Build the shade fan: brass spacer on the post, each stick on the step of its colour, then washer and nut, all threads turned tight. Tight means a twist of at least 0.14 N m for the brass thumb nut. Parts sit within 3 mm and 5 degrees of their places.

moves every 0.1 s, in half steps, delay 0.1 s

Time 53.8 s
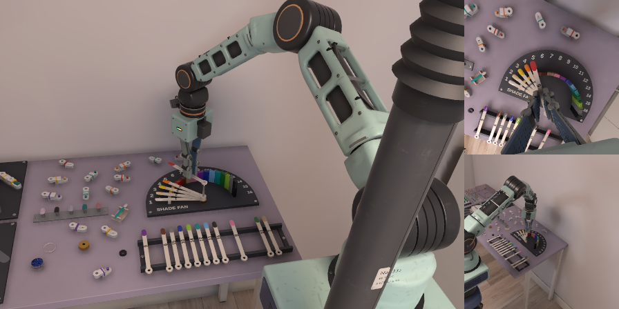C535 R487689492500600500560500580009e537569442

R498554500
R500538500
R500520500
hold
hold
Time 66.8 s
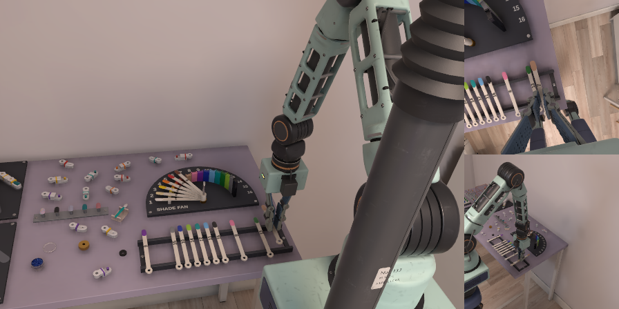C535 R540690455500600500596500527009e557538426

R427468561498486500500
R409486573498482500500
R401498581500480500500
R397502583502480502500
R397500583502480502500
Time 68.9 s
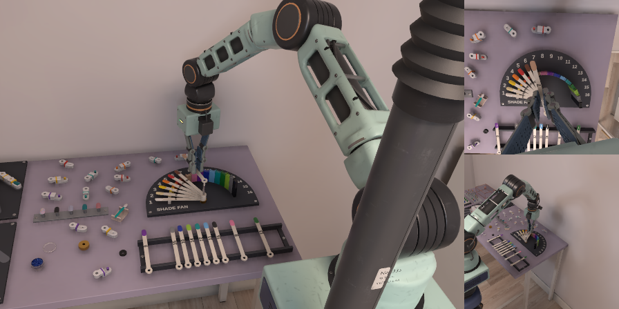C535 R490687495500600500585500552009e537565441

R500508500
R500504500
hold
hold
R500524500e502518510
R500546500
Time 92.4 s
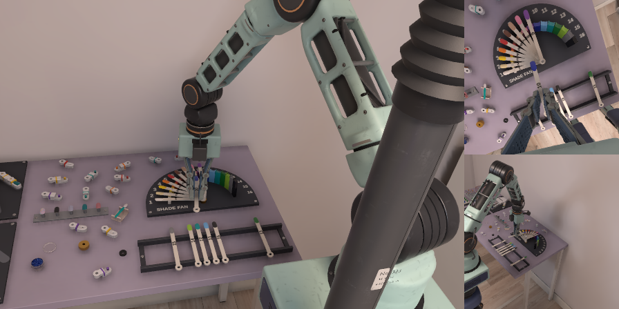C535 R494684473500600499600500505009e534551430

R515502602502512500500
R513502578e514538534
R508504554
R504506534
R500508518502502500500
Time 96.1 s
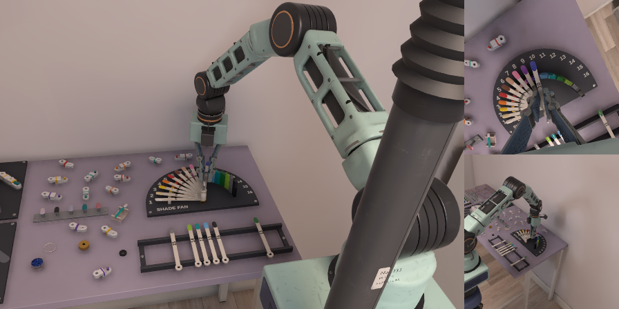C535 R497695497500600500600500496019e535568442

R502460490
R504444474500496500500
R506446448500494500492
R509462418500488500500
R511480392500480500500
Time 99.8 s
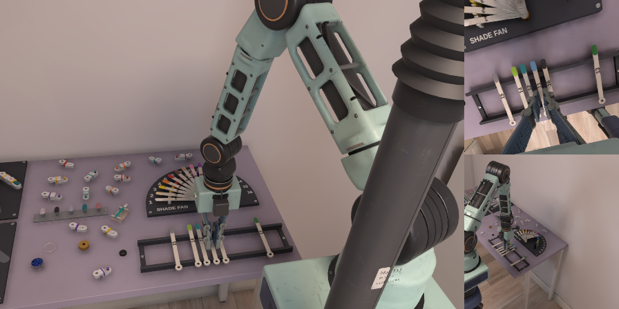C535 R505703443500600500597500525009e527548424

R498442510500504500500e538462488
R498430522498508500500e546458486
R498436540498514500500e542468492
R495450558500520500500e532486502
R493468580500526498500
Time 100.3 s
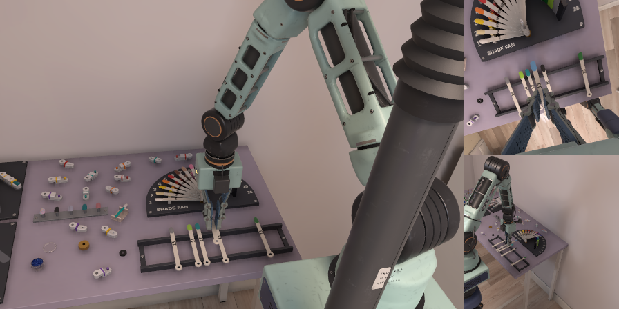C535 R504687449500600500599500517009e537540421

R491484596500530500500
R489496610500534500500
R491500618500536500500
R489502614502532500500
R491502606502524502500
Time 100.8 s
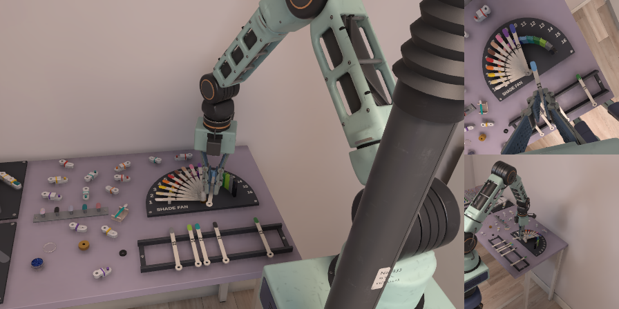C535 R502683477501600499599499487009e537551431

R493502584502514500500
R495504560502506500500
R494506538
R498506524
R500508514
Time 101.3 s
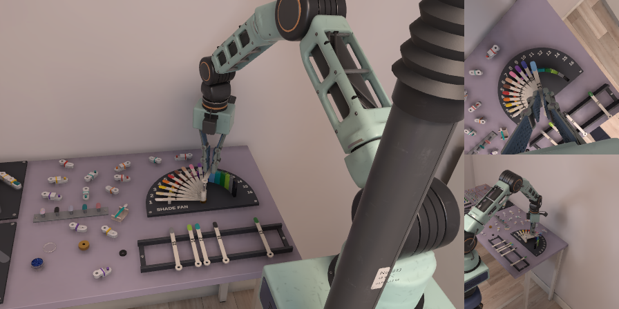C535 R500685495500600499597500478009e536560437

R500506508
R498502504
hold
hold
hold
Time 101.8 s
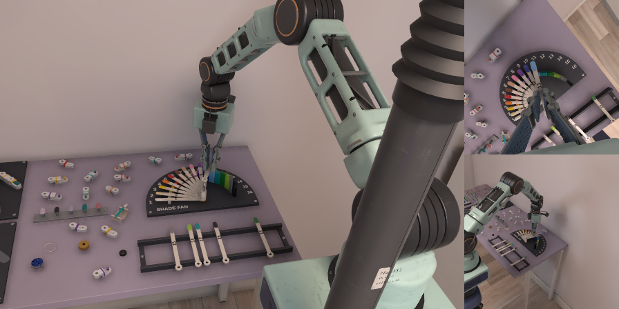C535 R500686497500600500598500478009e536561438

R500504500
R500508500
R500512500
R500512500
R500508500
R500502500
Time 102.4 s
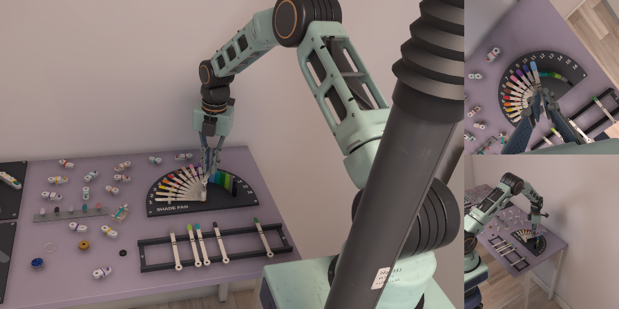C535 R500688497500600500598500478009e536563439

hold
hold
R500516500
R500530500
R500532500
R500522500
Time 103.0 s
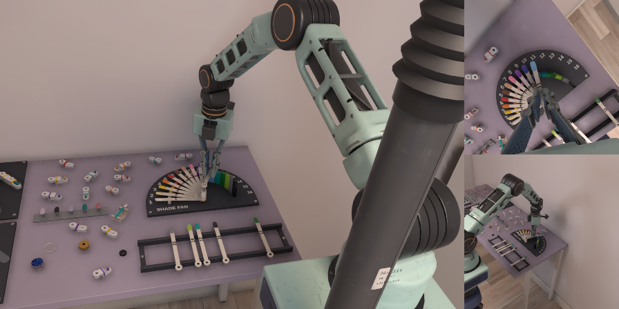C535 R500692497500600500598500478009e535566440

R500510500
hold
hold
hold
R500500500500500500510
R500500500500500500504
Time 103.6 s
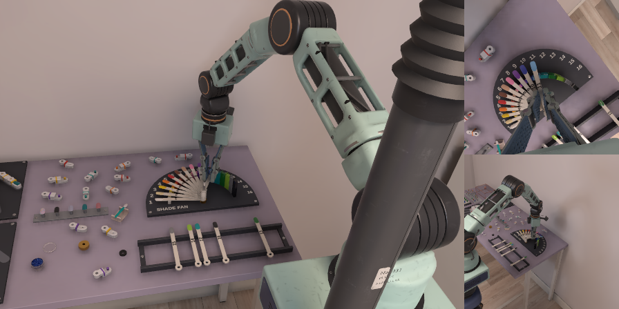C535 R500694497500600500598500478009e535567440

hold
hold
R500486496
R500462492
R498448472500496500500
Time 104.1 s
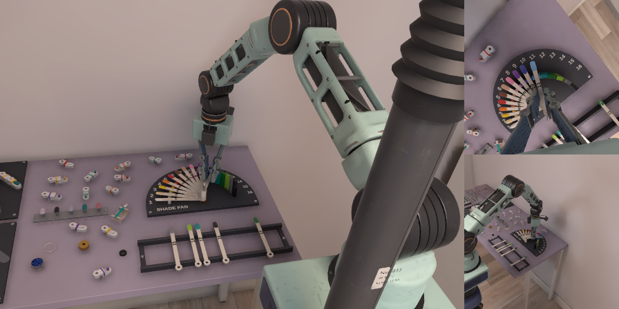C535 R500692496500600500598500478013e535564439

R498450444500490500500
R497464414500480500500
R497480388500466500500
R497496376500458500500e508446458
R497506374498456498500
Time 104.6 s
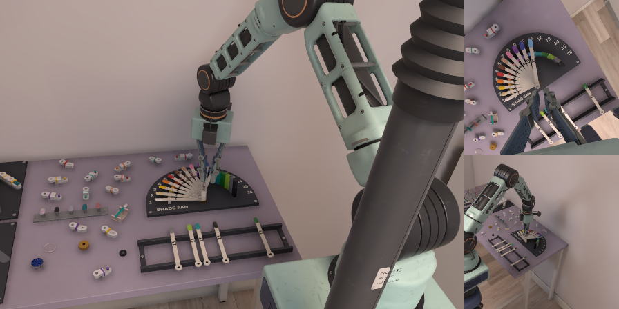C535 R499683475500600501600500498013e537546427

R497522386498462498500
R495538408498472500500
R497552434498482500500
R500558460
R500554476498498500500
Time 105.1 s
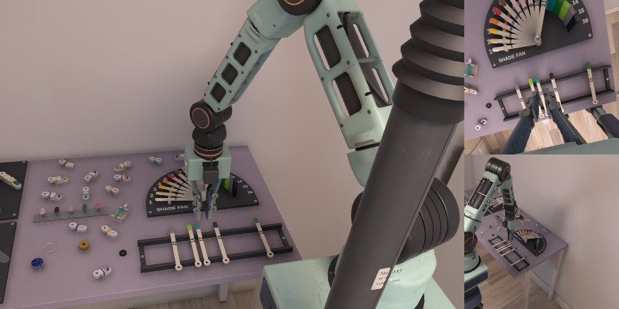C535 R498692450500600501597500525013e530546423

R500540488
R500524496
R500514500
R500508500
hold
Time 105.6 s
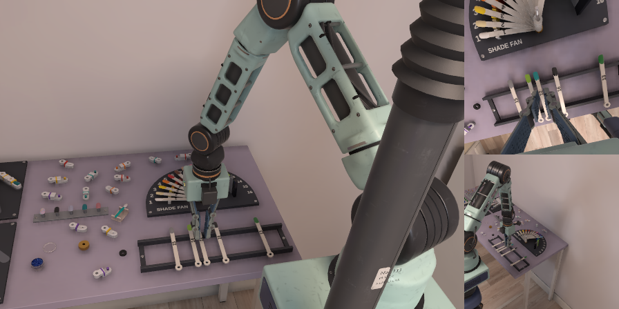C535 R498700447500600500597500525013e527550425

hold
hold
R502506496
R502510490
R504510482
R506506478
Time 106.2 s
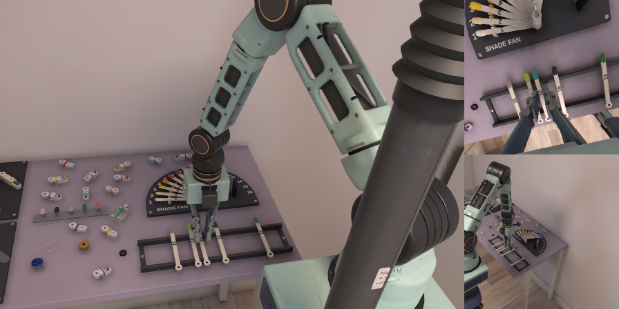C535 R498702446500600500597500525013e526551425

R506506476
R506506480
R504506488
hold
hold
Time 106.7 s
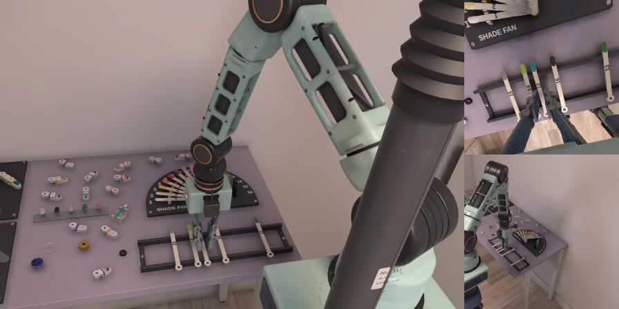C535 R500703441500600500597500525013e524550423

R500500500500500500487
hold
hold
hold
hold
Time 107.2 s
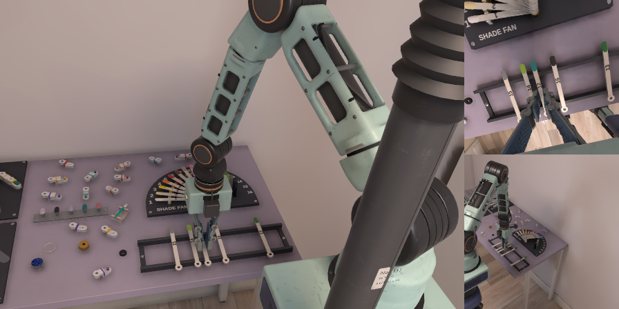C535 R500703441500600500597500525009e524550423

hold
R500498500
R500482500
R500462502
R500442512500506500500
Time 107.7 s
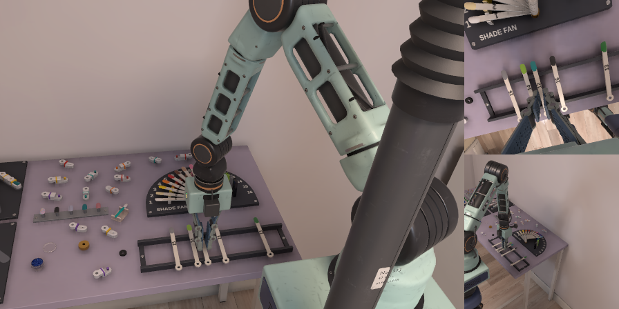C535 R500700441500600500597500525009e526547422

R502430524500512498500
R502434542498520500500
R503452558498528500500
R503470580500536500500
R503486596500542500500
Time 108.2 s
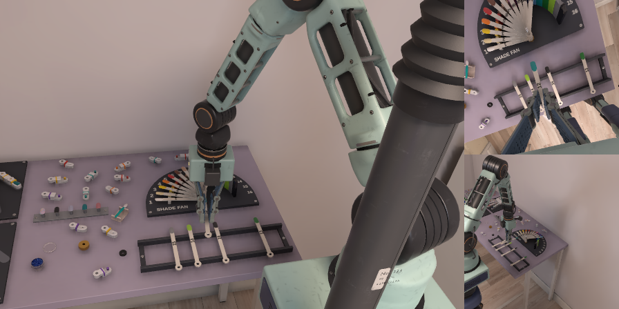C535 R500685452500600500600500507009e535541420

R505496610500548500500
R507500618500550500500e504542544
R505500618502544500500e504546544
R505502606502534500500
R503502584502520500500
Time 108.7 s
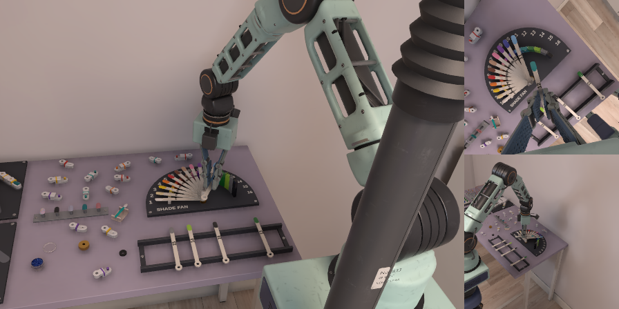C535 R502683482500600499594499465009e536553432

R503504560502508500500
R502506540
R502508526
R500506514
R500504508
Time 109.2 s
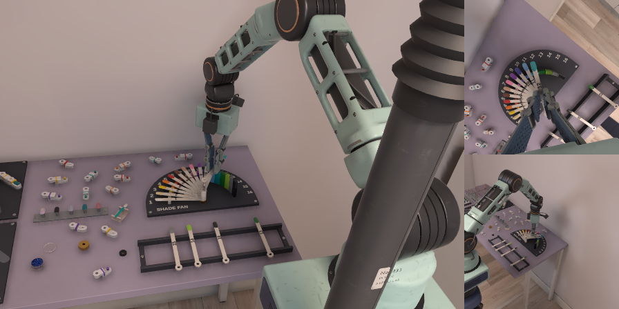C535 R502685495500600499591499459009e536559437

hold
R500502500
hold
hold
R498504500
R498506500
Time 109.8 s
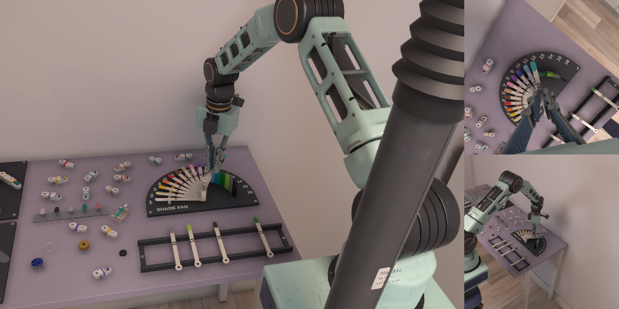C535 R502685496500600500591500460009e536560437

R500510500
R500512500
R500510500
hold
hold
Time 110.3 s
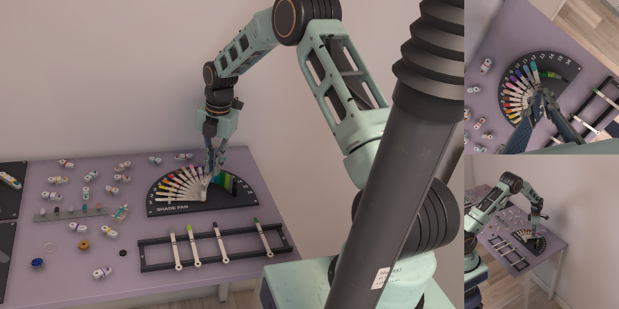C535 R502688496500600500591500460009e535561438

hold
R500514500
R500526500
R500528500
R500520500
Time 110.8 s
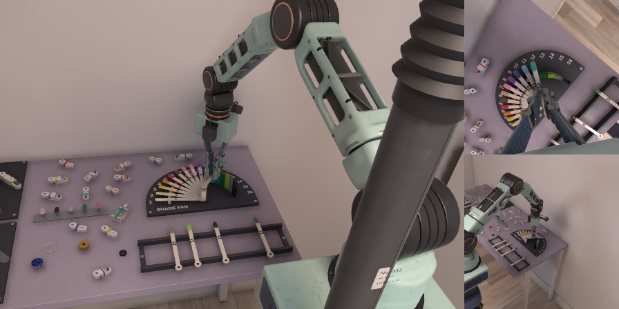C535 R502692496500600500591499460009e534564439

hold
hold
R500500500
hold
R500500500500500500510
R500500500500500500506
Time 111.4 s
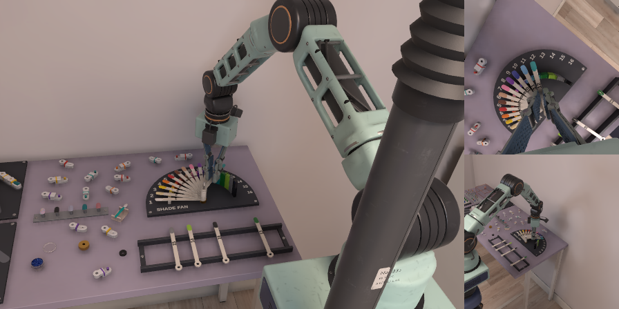C535 R502694496500600500591500460010e534565439

hold
hold
R502496498
R506480494
R514462486500498500500
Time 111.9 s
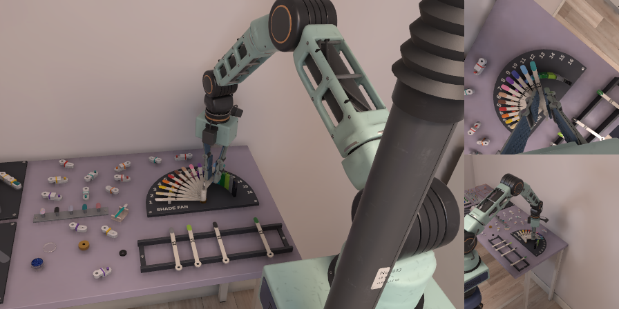C535 R503692495500600500591500460015e535563438

R534460460500490500500
R555470436500478500500
R571484417500460500500
R579494409500444500500
R581502405498438500500
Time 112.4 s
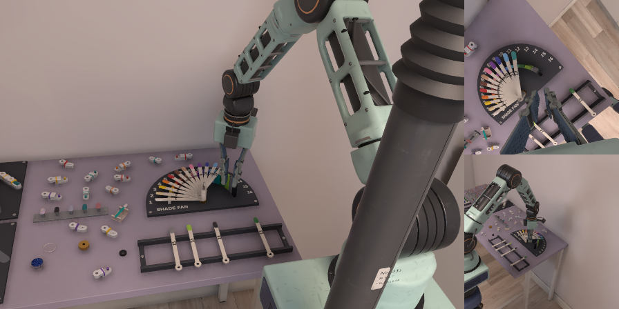C535 R518685478500600501599500488015e545546430

R581510407498442498500
R569524419498454498500
R551538438498468500500
R536548460498484500500
R522548476
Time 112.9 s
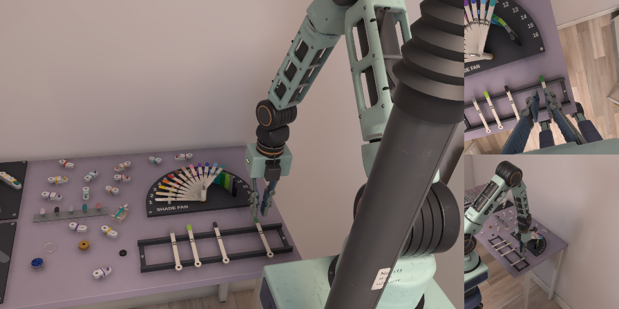C535 R534693459499600501597501525015e553542429

R512538486
R506526492
R502516498
R500510500
R500506500
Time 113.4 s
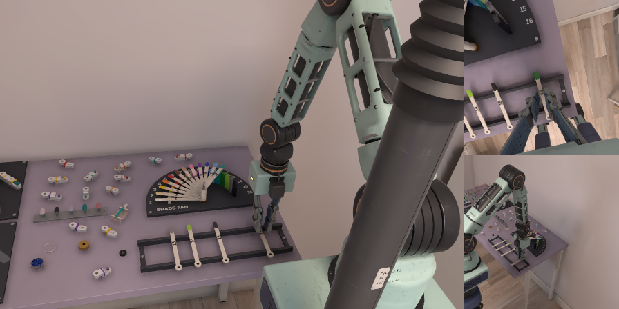C535 R536700457500600500597500525015e551546433

hold
hold
hold
R500506496
R500510490
R504510484
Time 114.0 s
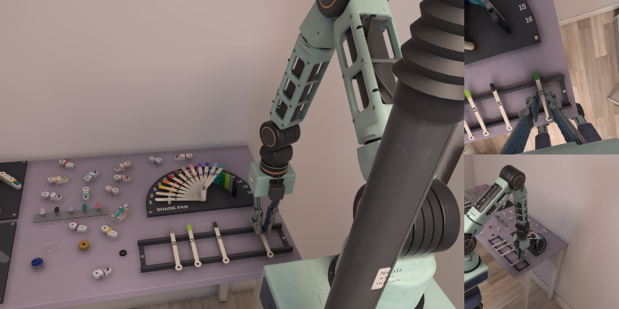C535 R536701456500600500597500525015e550547433

R506508478
R506508478
R506506480
R504504488
hold
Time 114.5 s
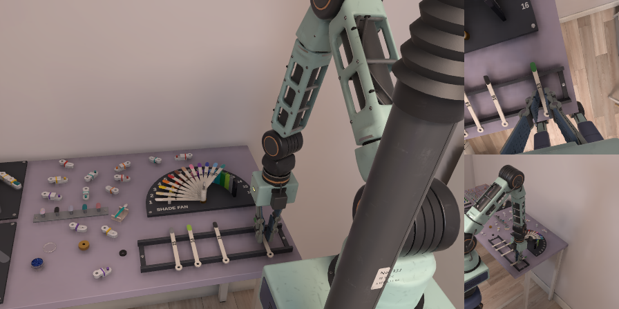C535 R538703451500600500597500525015e548547433

hold
hold
R498500500500498500485
hold
R500500500
hold
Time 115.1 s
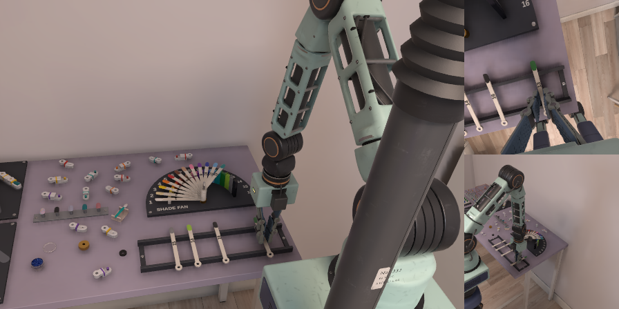C535 R537703451500600500597500526010e548547433

hold
hold
R500490500
R500474500
R496452504500506500500
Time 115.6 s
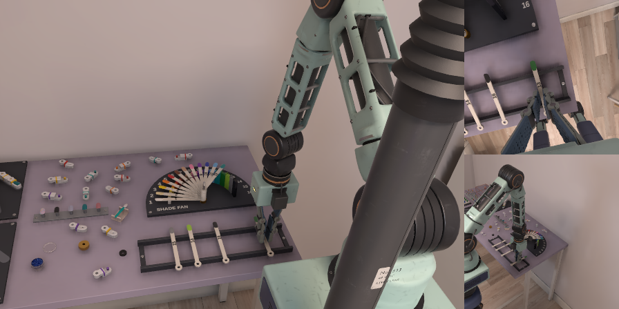C535 R537702451500600500597500526009e548547432

R488432514500512500500
R480430528498520500500e526460466
R470444540498530500500e514478480
R457462556500540500500e492496494
R445480570500550500500
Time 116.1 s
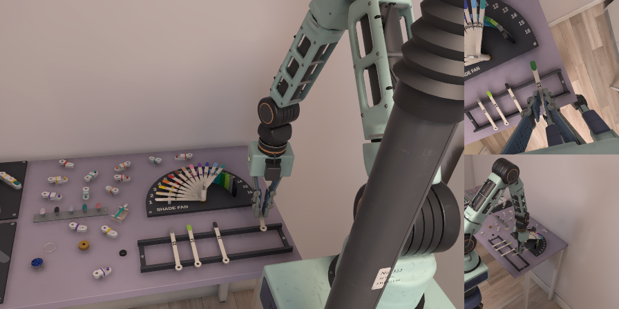C535 R531685460500600500600500502009e552537424

R437492583500558500500
R431498595500564500500
R431500593502560500500
R433502589502550500500
R443502577502534500500
